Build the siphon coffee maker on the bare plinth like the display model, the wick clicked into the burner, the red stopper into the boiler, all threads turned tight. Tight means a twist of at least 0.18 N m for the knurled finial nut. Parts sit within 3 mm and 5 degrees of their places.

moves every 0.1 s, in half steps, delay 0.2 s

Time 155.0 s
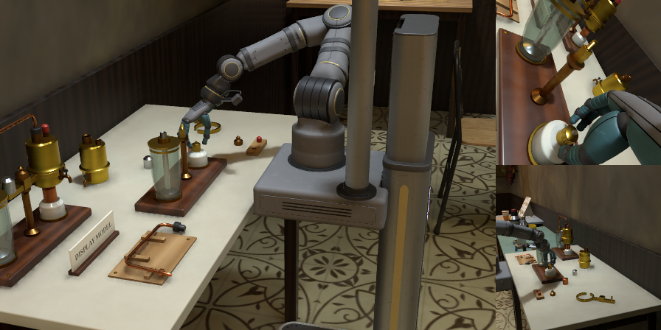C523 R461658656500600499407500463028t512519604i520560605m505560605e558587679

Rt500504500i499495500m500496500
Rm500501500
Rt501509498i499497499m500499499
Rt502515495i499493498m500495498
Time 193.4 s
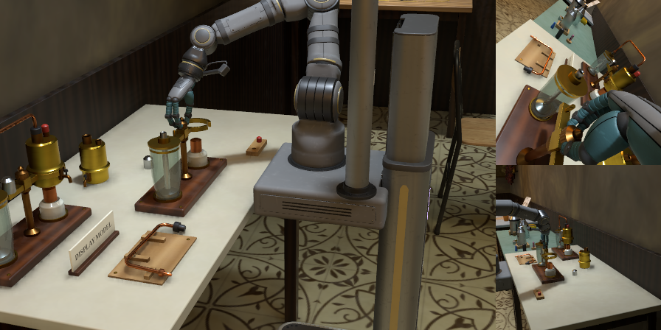C523 R454636635500600497423498436017t512523604i521552605m506554606e547566663

R499500502499594502500
R499500502498580499500t503523492m499488494
R500500500498570499500i498490496
R500500500498562499500t504523492
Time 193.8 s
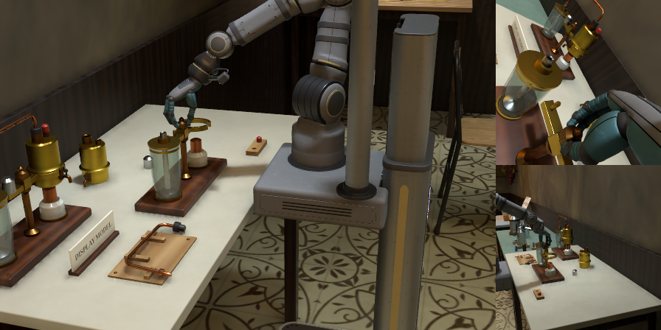C523 R454636635497600497401497485017t512523604i521552605m506554606e552557643

R500500500500558500500
R499500502500556500500t505524491i497489496m499487494
R497500501499554502500t505526490i497488496m499486494
R497500501499554502500t505527489i497487495m499485493
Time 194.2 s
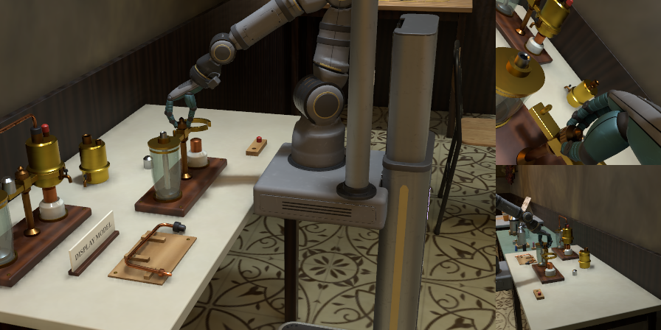C523 R454636635497600498401497515017t512524604i521552605m506554605e552555633

R497498501499556502500
R497498501500560500500
R498498499500564500500
R498498499500572500500
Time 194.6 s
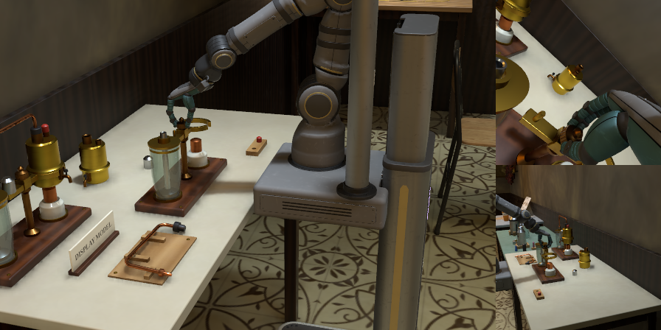C523 R454636635496600499412497547017t512524604i520552605m507554605e550555622

R498498499501578503500
R497498501501590503500
R498498499501600503500
R497498501499610502500
